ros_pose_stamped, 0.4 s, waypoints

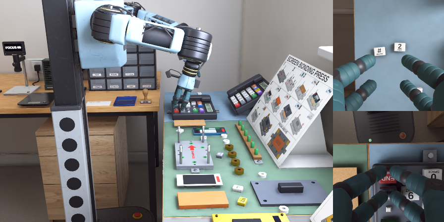R 327 -11 59, -30 4 -95, 13 99 0, 3, tips 19 -10 131, 19 9 131, -19 9 131, -19 -9 131. L 458 299 112, 31 -4 -95, -13 -99 0, 30, tips 19 23 131, 19 -23 131, -19 -24 131, -19 23 131. Base. Camera 110 -1344 501, 12 94 -33, 99 -13 -2
right_pose: {position: {x: 0.3271, y: -0.0106, z: 0.0589}, orientation: {x: -0.065, y: -0.986, z: -0.011, w: 0.154}}
right_gripper: {position: 0.0026}
right_thumb: {thumb_x: 0.0186, thumb_y: -0.0096, thumb_z: 0.1310}
right_index: {index_x: 0.0186, index_y: 0.0092, index_z: 0.1310}
right_middle: {middle_x: -0.0186, middle_y: 0.0091, middle_z: 0.1306}
right_ring: {ring_x: -0.0186, ring_y: -0.0086, ring_z: 0.1306}
left_pose: {position: {x: 0.4577, y: 0.2987, z: 0.1117}, orientation: {x: 0.986, y: -0.062, z: 0.156, w: 0.009}}
left_gripper: {position: 0.0303}
left_thumb: {thumb_x: 0.0186, thumb_y: 0.0233, thumb_z: 0.1312}
left_index: {index_x: 0.0186, index_y: -0.0233, index_z: 0.1312}
left_middle: {middle_x: -0.0186, middle_y: -0.0236, middle_z: 0.1310}
left_ring: {ring_x: -0.0186, ring_y: 0.0233, ring_z: 0.1308}
base: {forward: 0.0000, left: 0.0000, turn_left: 0.000}

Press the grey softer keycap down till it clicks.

right_pose: {position: {x: 0.3147, y: -0.0098, z: 0.0679}, orientation: {x: -0.062, y: -0.986, z: -0.011, w: 0.157}}
right_gripper: {position: 0.0021}
right_thumb: {thumb_x: 0.0186, thumb_y: -0.0094, thumb_z: 0.1302}
right_index: {index_x: 0.0186, index_y: 0.0089, index_z: 0.1312}
right_middle: {middle_x: -0.0186, middle_y: 0.0093, middle_z: 0.1314}
right_ring: {ring_x: -0.0186, ring_y: -0.0097, ring_z: 0.1314}
left_pose: {position: {x: 0.4594, y: 0.2984, z: 0.1110}, orientation: {x: 0.985, y: -0.061, z: 0.162, w: 0.009}}
left_gripper: {position: 0.0308}
left_thumb: {thumb_x: 0.0186, thumb_y: 0.0226, thumb_z: 0.1312}
left_index: {index_x: 0.0186, index_y: -0.0236, index_z: 0.1312}
left_middle: {middle_x: -0.0186, middle_y: -0.0237, middle_z: 0.1309}
left_ring: {ring_x: -0.0186, ring_y: 0.0235, ring_z: 0.1306}
base: {forward: 0.0004, left: 0.0001, turn_left: 0.000}
